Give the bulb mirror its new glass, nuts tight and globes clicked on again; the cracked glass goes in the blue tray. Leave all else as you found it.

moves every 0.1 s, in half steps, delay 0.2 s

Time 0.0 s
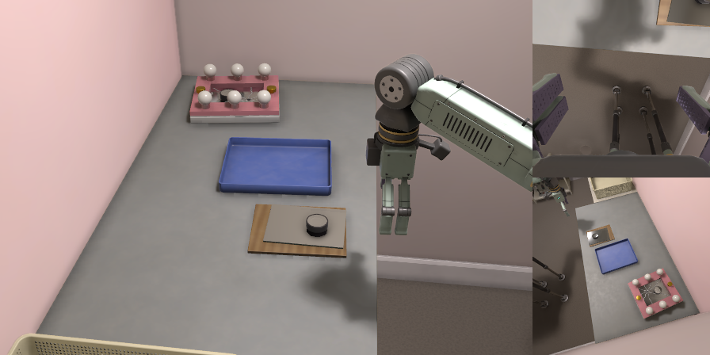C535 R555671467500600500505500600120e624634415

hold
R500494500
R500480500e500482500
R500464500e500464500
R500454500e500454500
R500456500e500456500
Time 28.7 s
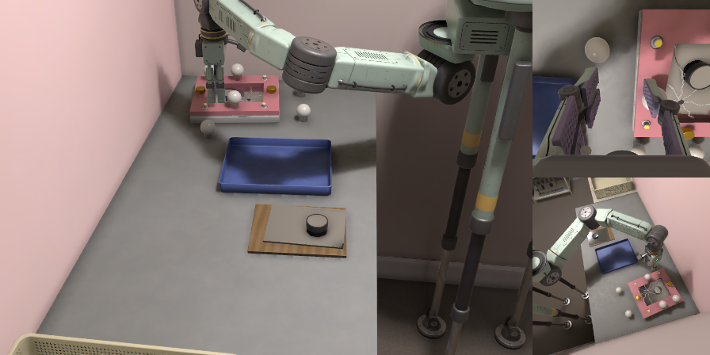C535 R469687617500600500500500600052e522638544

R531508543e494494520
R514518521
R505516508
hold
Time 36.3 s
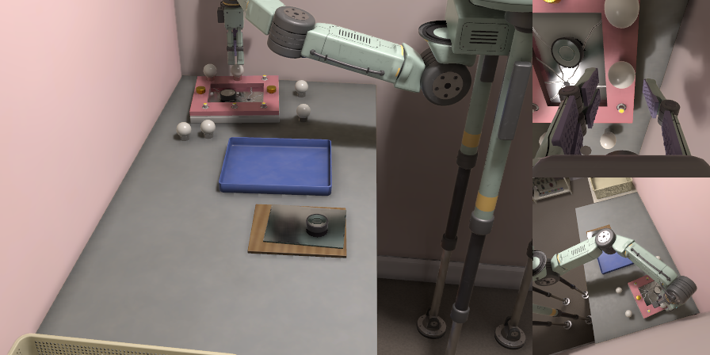C535 R477687671500600500500500600052e514639590

R500504500e502494496
R500520500
R498538500
R498548500
R500548500
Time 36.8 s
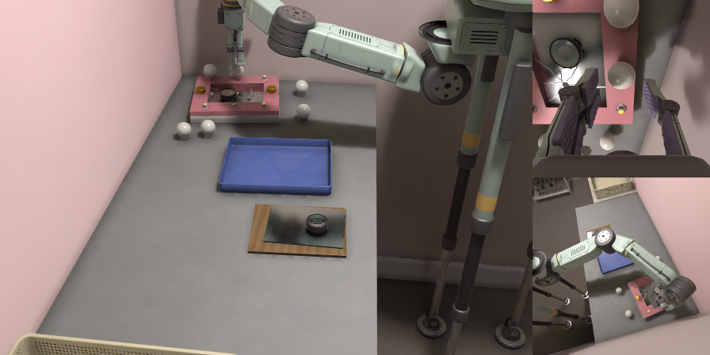C535 R477689671500600500500500600052e514639589

R500534500
R500520500
hold
hold
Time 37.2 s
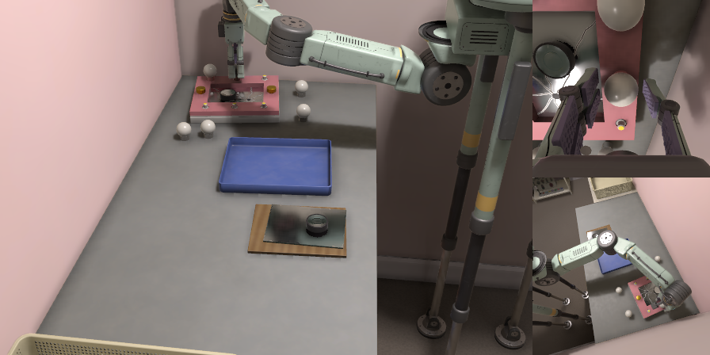C535 R477699671500600500500500600052e513644588

R500500500500498500477
hold
hold
hold
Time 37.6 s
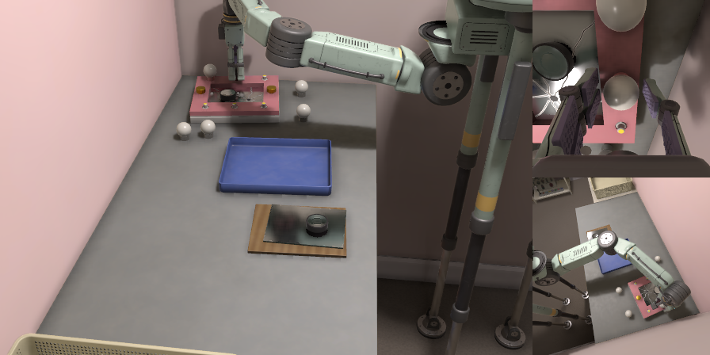C535 R477699671500600500499500600047e512644588

hold
hold
hold
R500500498502500500490
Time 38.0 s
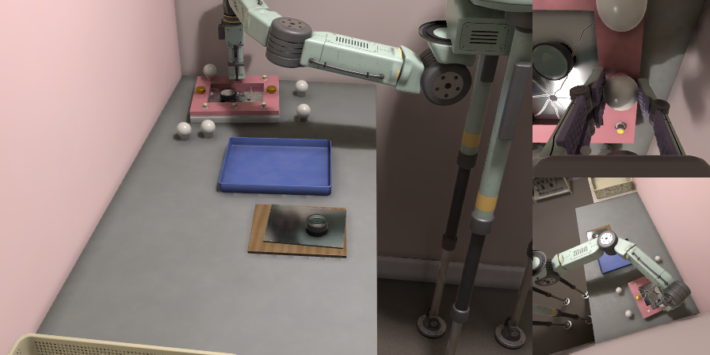C535 R477699671500600500499500600036e512644588

R500498498
R500494500500500500500
R500490500
R500482500
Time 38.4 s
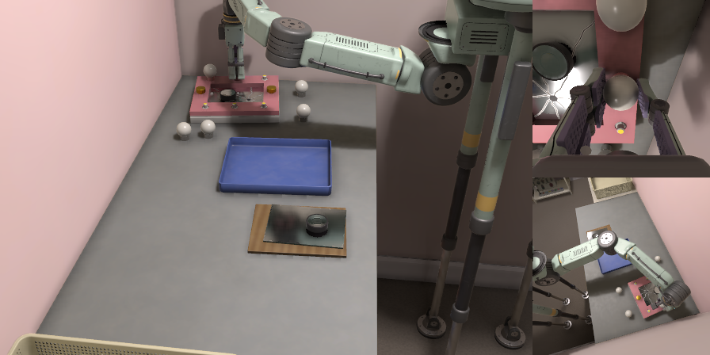C535 R477699671500600500499500600036e512644588

R500476498e504482498
hold
R500500500
hold
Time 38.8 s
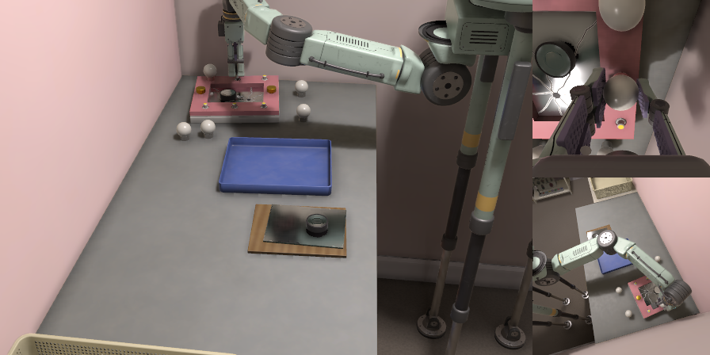C535 R477696671500600500499500600036e513642588

hold
R510488497
R521478490
R544478479
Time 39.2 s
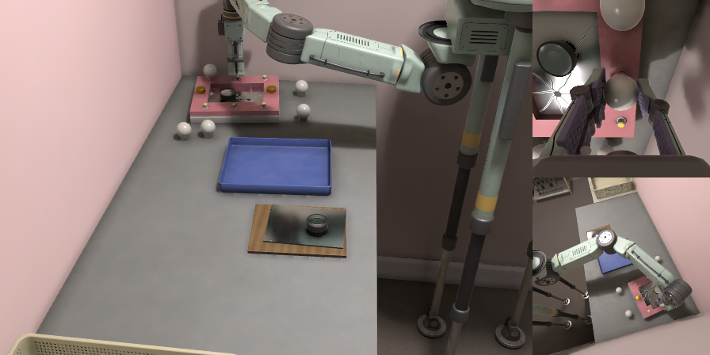C535 R477696671500600500499500600036e513641588

R567484469
R583492463e507480436
R592496457e509480437
R594502457e509488443
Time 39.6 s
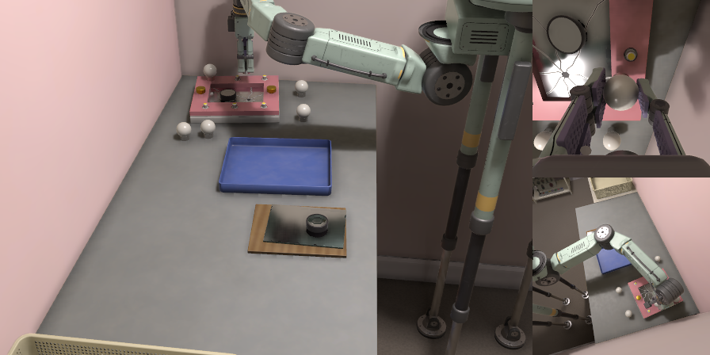C535 R488692665499600500499500600036e514638577

R596506458e510490445
R596512456e510494449
R594518457e510498453
R592526459e509500459
